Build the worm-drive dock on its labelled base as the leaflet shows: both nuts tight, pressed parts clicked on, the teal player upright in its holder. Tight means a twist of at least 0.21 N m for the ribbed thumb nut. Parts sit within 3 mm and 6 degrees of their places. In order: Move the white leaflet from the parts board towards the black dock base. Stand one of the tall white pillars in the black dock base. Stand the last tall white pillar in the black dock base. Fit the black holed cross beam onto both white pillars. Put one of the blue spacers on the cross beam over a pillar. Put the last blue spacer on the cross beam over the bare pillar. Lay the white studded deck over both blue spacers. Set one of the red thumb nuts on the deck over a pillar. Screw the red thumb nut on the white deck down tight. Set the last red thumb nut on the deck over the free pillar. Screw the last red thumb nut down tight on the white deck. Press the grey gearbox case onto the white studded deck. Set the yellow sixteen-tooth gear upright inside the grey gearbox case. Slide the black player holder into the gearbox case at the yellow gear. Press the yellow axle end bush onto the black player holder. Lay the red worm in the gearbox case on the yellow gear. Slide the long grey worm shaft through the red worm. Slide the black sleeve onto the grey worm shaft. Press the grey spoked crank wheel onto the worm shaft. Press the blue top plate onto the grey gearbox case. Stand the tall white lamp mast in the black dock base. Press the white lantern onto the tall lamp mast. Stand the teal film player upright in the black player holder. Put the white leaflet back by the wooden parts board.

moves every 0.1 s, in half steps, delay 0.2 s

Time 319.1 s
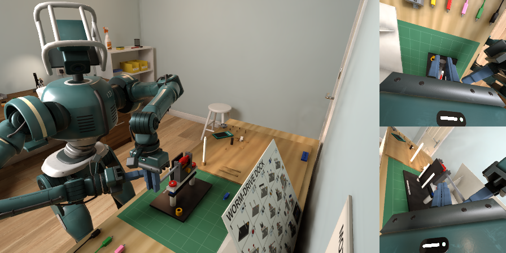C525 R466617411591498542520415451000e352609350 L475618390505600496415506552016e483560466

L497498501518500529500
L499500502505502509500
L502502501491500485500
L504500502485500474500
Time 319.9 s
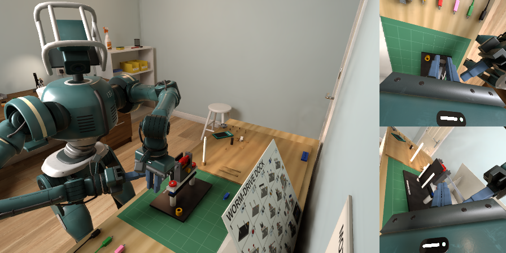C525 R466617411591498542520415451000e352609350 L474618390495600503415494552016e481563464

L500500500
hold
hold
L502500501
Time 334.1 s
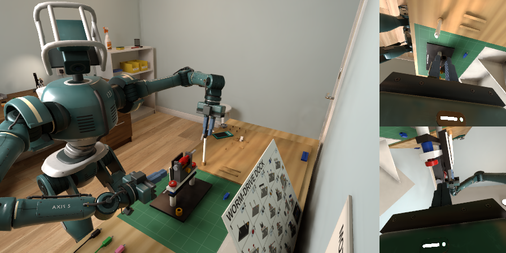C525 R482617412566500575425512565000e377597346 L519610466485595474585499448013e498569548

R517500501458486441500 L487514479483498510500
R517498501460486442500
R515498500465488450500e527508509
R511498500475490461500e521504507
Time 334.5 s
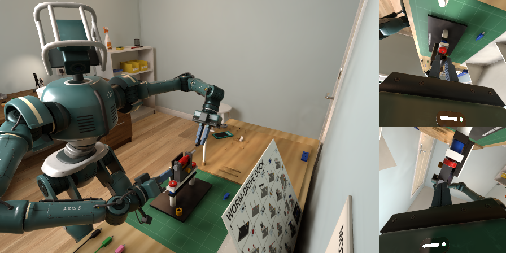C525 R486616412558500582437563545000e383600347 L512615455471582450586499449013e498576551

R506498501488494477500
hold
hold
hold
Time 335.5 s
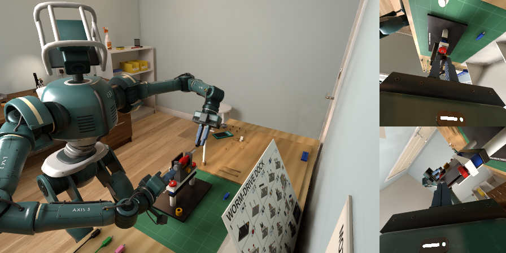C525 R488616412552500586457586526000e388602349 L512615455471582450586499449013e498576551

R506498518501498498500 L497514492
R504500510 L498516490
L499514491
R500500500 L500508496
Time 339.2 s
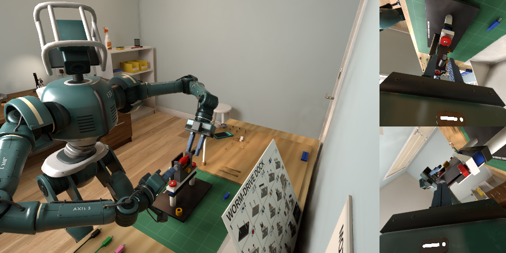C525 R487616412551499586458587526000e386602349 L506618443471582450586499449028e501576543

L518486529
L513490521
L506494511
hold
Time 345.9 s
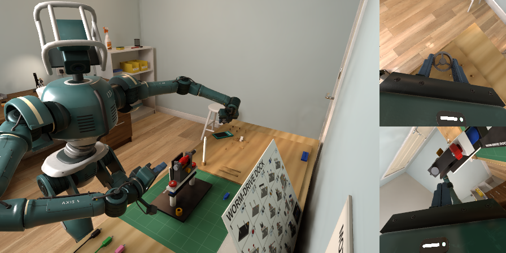C525 R478613420552502585457587524000e381601347 L557644582489579560599504512043e492582561

R498460575494506504500 L466442401463506515500e490476509
R545456563493506506500 L464450396469506513500
R580462536493506506500 L463458393470504514500
R592470513496506505500 L460464390470504514500
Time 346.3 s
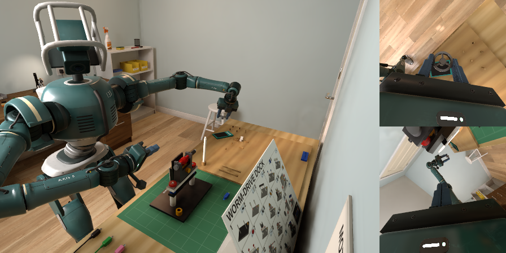C525 R473605437556507583455586523000e381595346 L551629563483592536599517504043e489577566

R575480502497504503500 L459464387473504512500
R550488500 L460466385474504511500
R524494499 L460470385474504511500
L460474385476504511500
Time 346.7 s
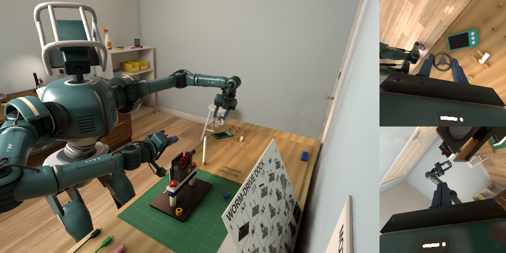C525 R491599441558512580453586521000e400584351 L541620536475596515596526494043e490575564

R500500500 L460478385476504511500e514486478
L460478385474502511500
L460478385474502511500
L458482384474504511500
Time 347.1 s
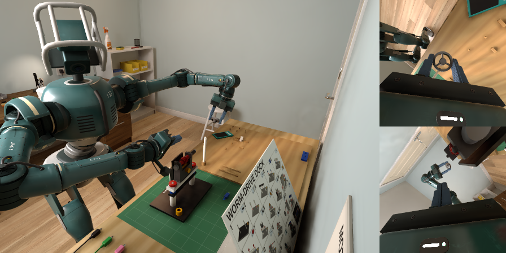C525 R492599441558512580453586522000e400584351 L532614511468595498594531485043e493572560

L459484383471504512500
L459486383471504512500
L459488383469504513500
L459490383466504514500
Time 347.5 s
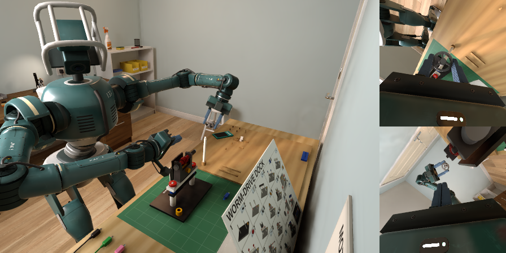C525 R492599441558512580453586522000e400584351 L524611489461591483591534477043e496572555

L459494383461506516500e517510464
L461496388455506518500
L469502415455506518500
L481506446461506516500
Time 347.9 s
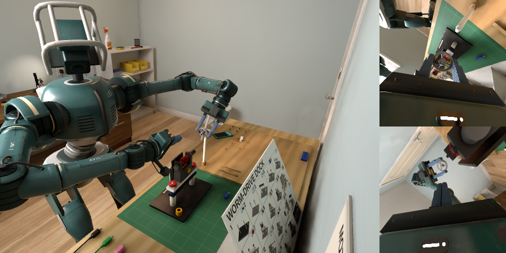C525 R492599441558512580453586522000e400584351 L515608463451578462585536463043e500574547

L492504473476502510500
hold
hold
hold
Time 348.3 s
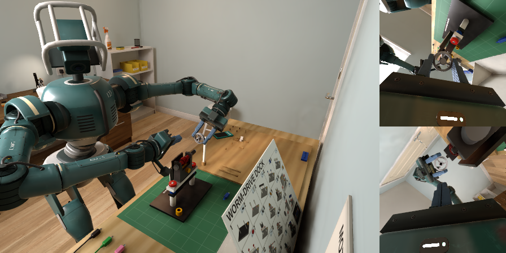C525 R492599441558512580453586522000e400584351 L511609453443563448581534452043e501579544

hold
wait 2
R483496504 L501488503508500517500
R461492505 L502484505520500535500
R436488508503498499500 L503520508528502542500
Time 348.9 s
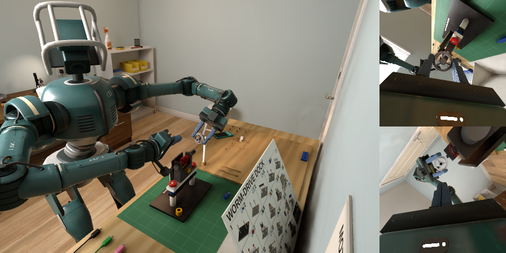C525 R491598441558512580453586522000e399584350 L511608453440561449579539453043e502579543

R417486506505496498500 L504560506527502544500
R414496483506494496500 L498560499518500534500
R426512455506492496500 L493540491510500517500
R465530433506494496500 L495520491506500507500
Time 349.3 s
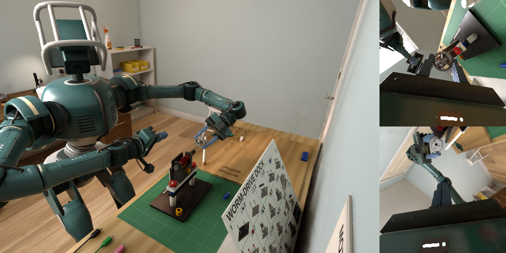C525 R474596441557508582454586523000e386585346 L511616454422548460562568462043e504584532

R509544423506494496500
R540552426503494497500
R554552434503496497500e527528509
R561550443503496497500e540528513
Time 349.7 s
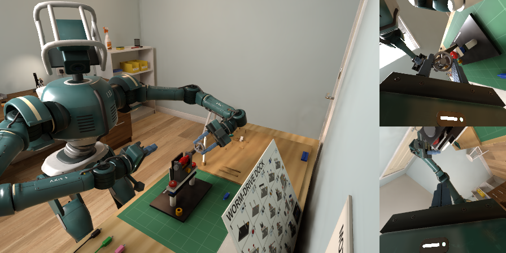C525 R472603427554504584456586524000e376593345 L511619453421547461560571464043e505586530

R562546452e548526516
R547534466501498498500
R531522478
R515510489
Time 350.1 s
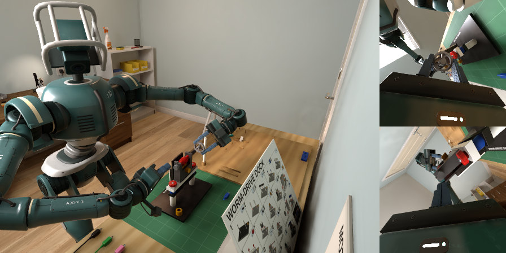C525 R485614415551501586456587525000e384599347 L511619453421547461560571464043e505586530

hold
hold
hold
hold
hold
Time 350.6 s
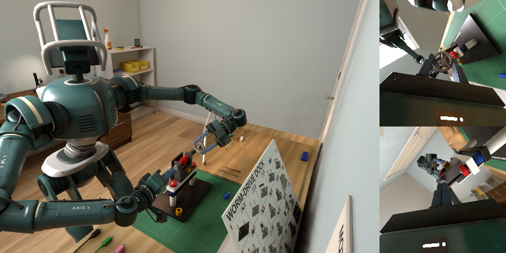C525 R488615413551501586457587525000e387601349 L511619453421547461560571464043e505586530

R504502510503500499500
R507502518 L498500499
R508500521501500498500 L492498492498498499500
R508498517 L488496486498496499500
R504500510 L489498485
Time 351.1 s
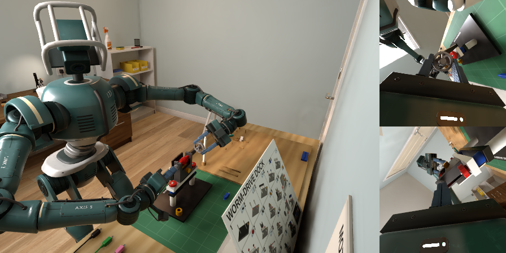C525 R489616415551499586457587526000e389602349 L510619453421547461560571464043e505586530

L494500489
L497502492
L497502497501498503500
L496498498507500514500
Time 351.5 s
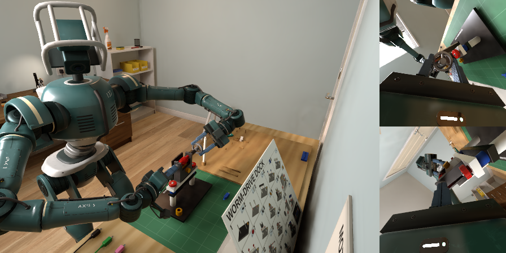C525 R490616417551499586458587526000e390603350 L509618450422547459561571464043e505586530

L496496498512500523500
L500500496506500511500
L502504496497500492500
L498502499486500477500
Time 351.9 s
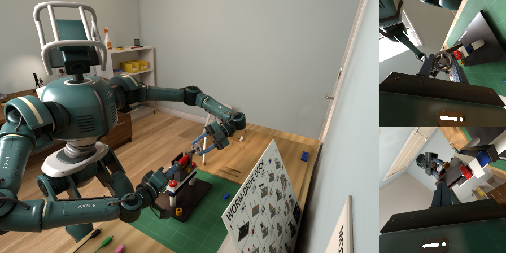C525 R490616417551499586458587526000e390603350 L508618450417541461554578469043e505587528

L496502500481500468500
L500498500486500477500
L502498496
L500498496506500507500
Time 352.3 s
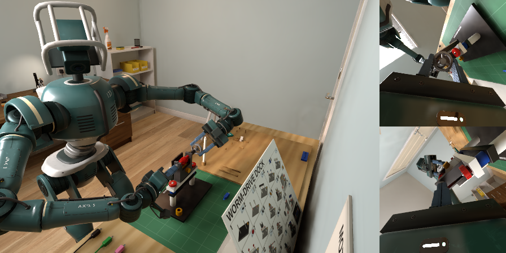C525 R490616417551499586458587526000e390603350 L508618449426551456567563461043e504585533

L494500493512500518500
R504500506 L491502490508500517500
R508500512 L492500488
R510500517 L488500482497498501500
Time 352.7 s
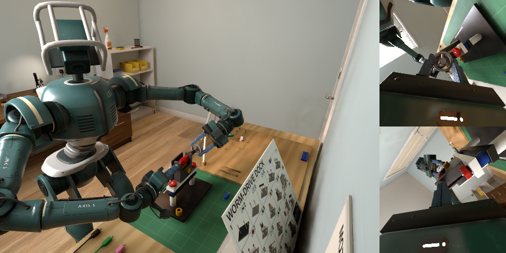C525 R490616417551499586458587526000e390603350 L508618448422548459562570464043e505585531

R512500523 L486500477
R514500528 L485500474497498503500
R515500530 L482500471497496503500
R518500534 L479500467
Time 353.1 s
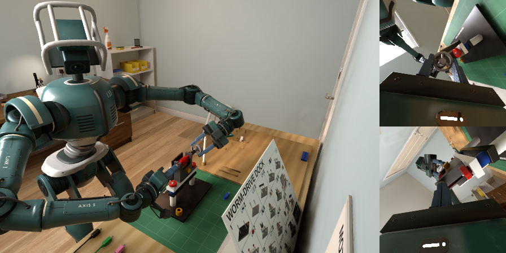C525 R490616417551499586458587526000e390603350 L508618448422547459561571465043e505586530

R519500536 L478500465
hold
hold
R512500527 L485500474495498502500
R508500517 L489500485497500501500
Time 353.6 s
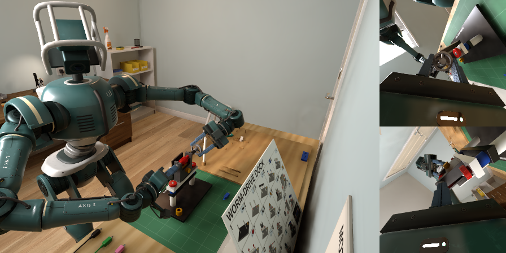C525 R490616417551499586458587526000e390603350 L508618448422547459561571465043e505586529

R503500508 L492500492
R499500502 L496500498
L501502503500500500500
L504502506
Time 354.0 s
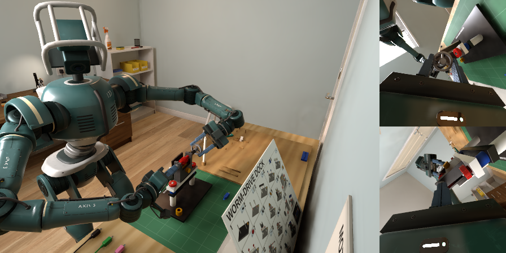C525 R490616417551499586458587526000e390603350 L507618448422547459561571464043e505586529

hold
hold
R494502489 L501500503
R488502477 L498500499500500500515
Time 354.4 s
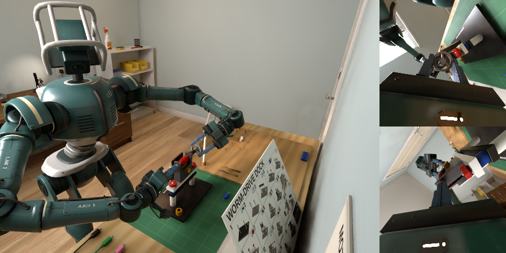C525 R490616417551499586458587526000e390603350 L508618448422547459561571464043e505586530

R485500474
R488500477 L502500501
R492500488 L510496507
R498500495 L518492514
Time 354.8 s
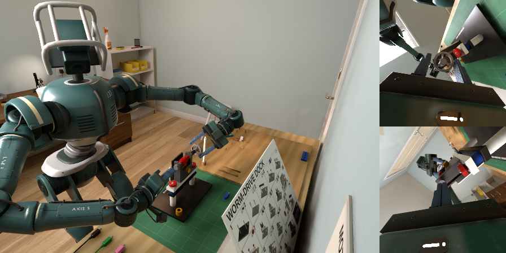C525 R487616413551499586458587526000e387602349 L507618448422546459561571464058e505586530

L527488524
L531486529
L527488522
L520492515
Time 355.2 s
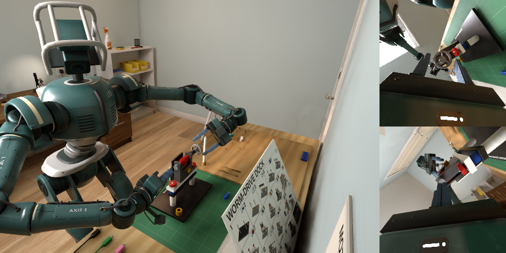C525 R486616412551499586458587526000e386602349 L513616453422546459561571464058e505585530

L509496508
hold
hold
hold
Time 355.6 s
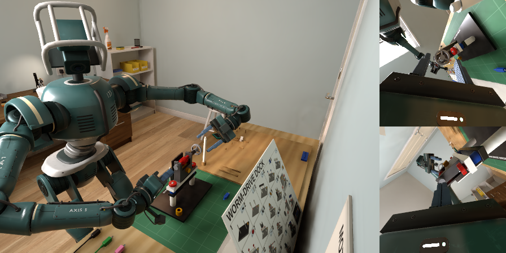C525 R487616412551499586458587526000e386602349 L515614455422547459561571464058e505585530

R489492506
R477482514
R465474522
R459470526
R464472524
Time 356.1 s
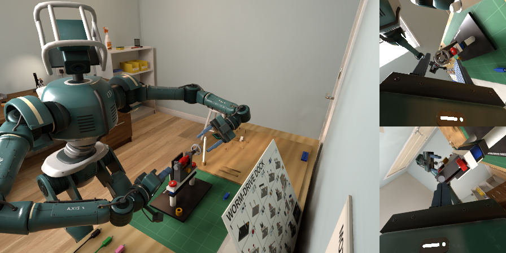C525 R483613414551499586458587526000e382601347 L515614455422547459561571464058e505585530

R476480516
R488490508
hold
hold
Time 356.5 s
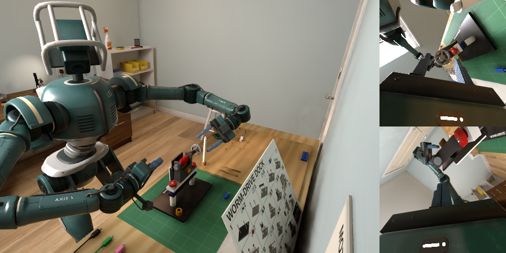C525 R476608418551499586458587526000e377598346 L515615455422547459561571464058e505585530

hold
B500501499
B499503497
B498507494
B497511491
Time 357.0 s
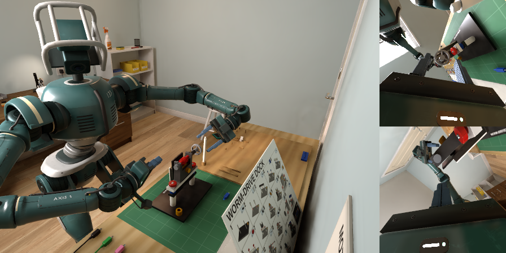C525 R476608418551499586458587526000e377598346 L515615455422547459561571464058e505585530

B496515488
B496518485
B495521482
B494524479
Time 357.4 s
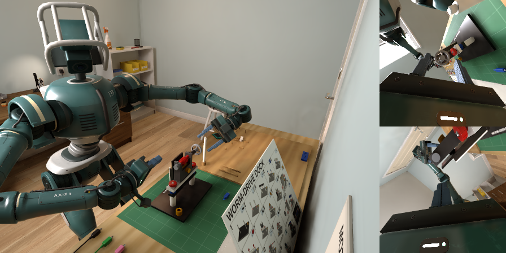C525 R476608421553499585459587527000e375598351 L516615456420547461560571463058e508585531

B493527476
B493530474
B492532473
B492534472
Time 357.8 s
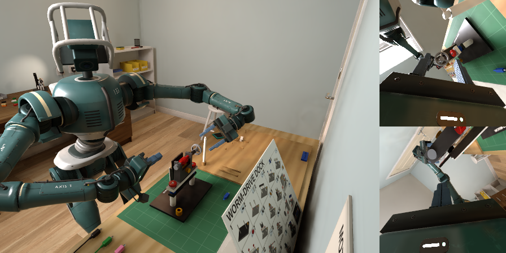C525 R476608425559499581460587529000e371598362 L518614458418547466557571459058e515585533

B492535470
B492537469
B491538468
B491538467
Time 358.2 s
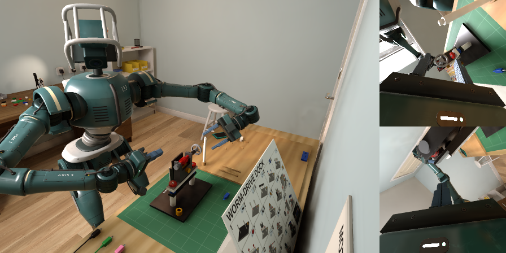C525 R476608432566499576463587533000e366598378 L522614461416547474553571454058e524585536

B491538467
B491538468
B491537468
B492536469
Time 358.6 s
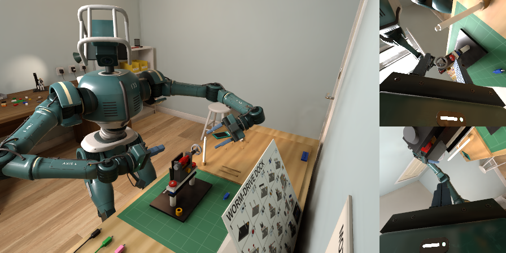C525 R477608439573499569467587536000e363598397 L525614464413547482549571449058e536585538

B492535470
B492534471
B492532473
B493529475
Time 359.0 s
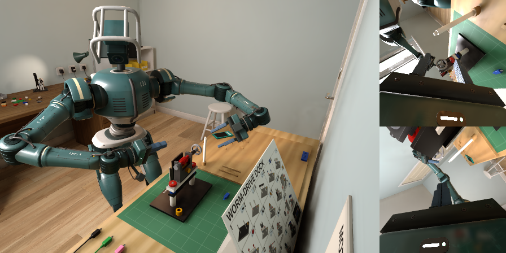C525 R480608447580499560471587540000e361598420 L530615466412547492543571444058e550585539

B494526477
B494523480
B495521483
B496518485
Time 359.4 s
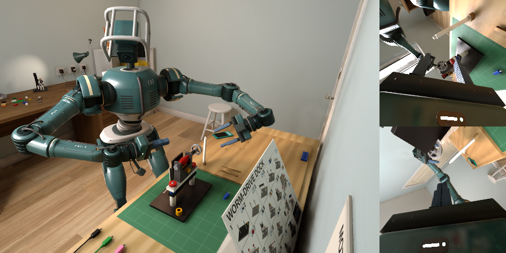C525 R481608452584499555473587542000e361598430 L533615468412547498539571441058e556585539

B496514488
B497510491
B498506494
hold
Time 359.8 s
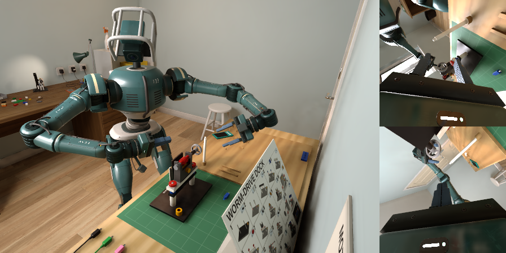C525 R483608456586499550476587543000e362598441 L535615469411547502536571439058e562585539

hold
hold
hold
L524508510495512487540
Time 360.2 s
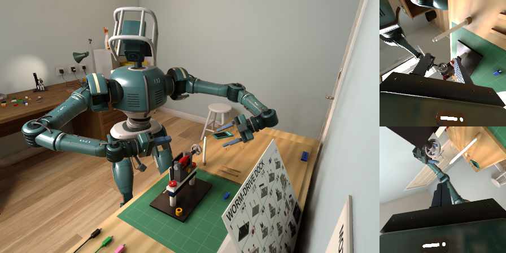C525 R483608456587499550476587543000e361598441 L535615469412547503535571439058e563585539

L549518518488526473540
L570524525482536460540
L585528530477542451537
L592528530476546449500
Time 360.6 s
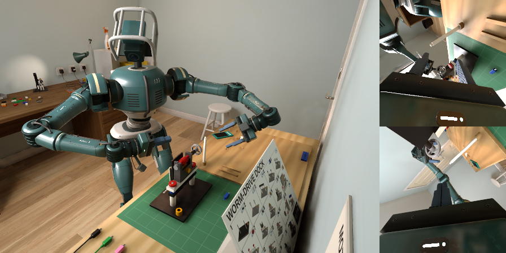C525 R483608456587499550476587543000e361598441 L543617471420559510536562430075e562582536

L594530529477548447500
L595528527477548447500
L598526526477546447500
L598524524477546447500
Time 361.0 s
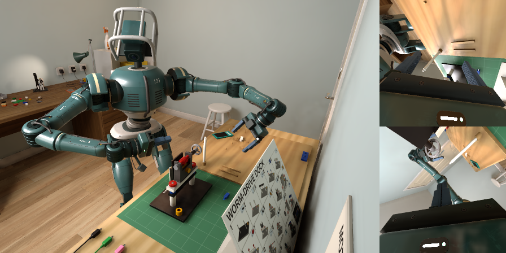C525 R483608456587499550476587543000e361598441 L563623478454587520527534410108e562576538

L596524524476548449500
L595520521478548449500
L594520518478546449500
L594518518476546449500e510502578
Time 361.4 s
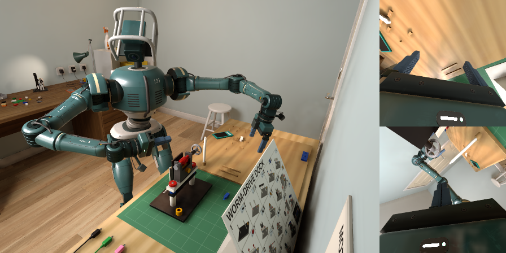C525 R483608456587499550476587543000e361598441 L582628483492599513505513401108e565575547

L594516518476546449500
L597516517476546449500
L601518519477542451500
L602518526484528467500
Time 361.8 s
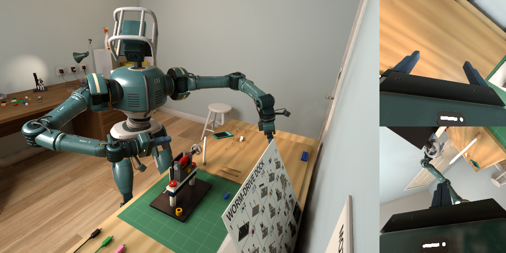C525 R483608456587499550476587543000e361598441 L605632487536593488467500405108e567577568

L604520531492514483500
L606524532496506494500
L604526531
L600524531498498499500
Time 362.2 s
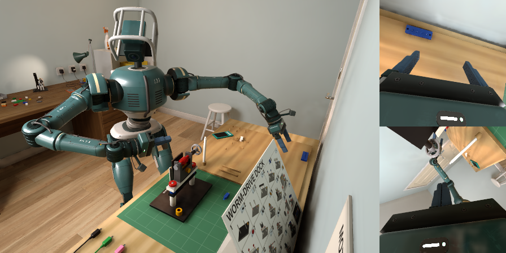C525 R483608456587499550476587543000e361598441 L625636492550582472450500413108e567580575

L593522531
L573516522
L547512513
L522506505
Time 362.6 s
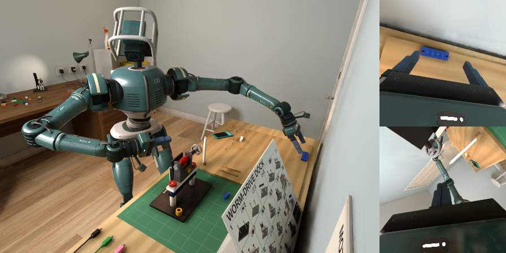C525 R483608456587499550476587543000e361598441 L647641499551581470450500414108e568583568

L506502501
hold
L500500500
hold
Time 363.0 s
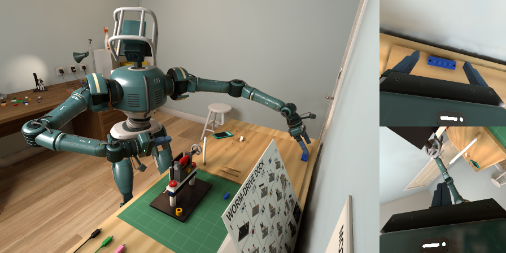C525 R483608456587499550476587543000e361598441 L653643501551581470450500413108e567585563

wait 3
L500516496
L499532491501502498500
L499540491
L499538497e500510485
L498534499
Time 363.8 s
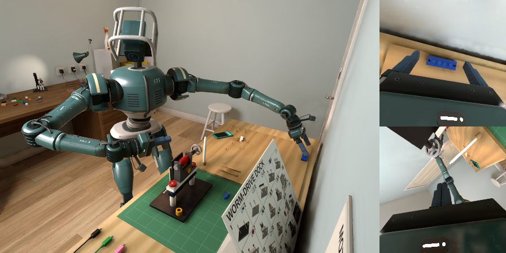C525 R483608456587499550476587543000e361598441 L653648500551581470449500414108e567588561

L500528500
L500516500
hold
L501502498502500501460
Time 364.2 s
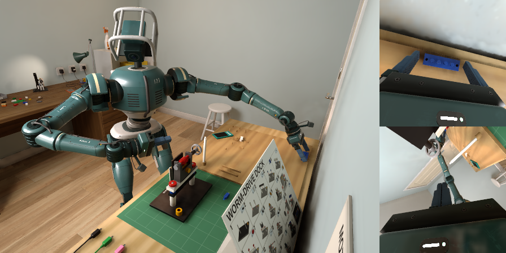C525 R483608456587499550476587543000e361598441 L653654500551581470449500414108e567589559

L500502500502500501460
L500504500500500500460
L503502503500500500460
L500502500500500500460
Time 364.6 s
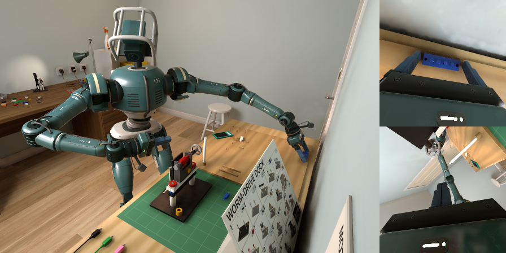C525 R483608456587499550476587543000e361598441 L653654499551581470449500414094e567590558

L501502498500500500490
L500502500500500500490
L500502500500500500490
hold
